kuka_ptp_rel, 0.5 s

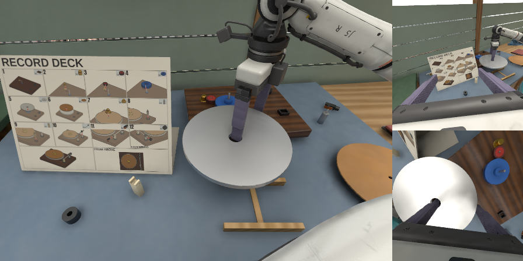R joints 89 64 -68 114 -83 111 25, 398 -311 132, 1 -3 -100, 44 -90 3, 113. L joints 27 56 49 132 -65 98 9, 329 279 348, 65 -67 -35, -71 -70 3, 128. Torso joints 278. Base. Head -26 44. Camera 145 -37 432, 65 -32 -69, -44 -90 0

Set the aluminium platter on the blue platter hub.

R: PTP_REL {A1 4.75, A2 -3.72, A3 -6.27, A4 -14.40, A5 -3.63, A6 -1.12, A7 4.34}
R: GRIP(103.3)
L: PTP_REL {A1 0.16, A2 0.20, A3 -0.08, A4 -0.07, A5 0.09, A6 -0.07, A7 0.11}
SET_torso({t1 -0.9})
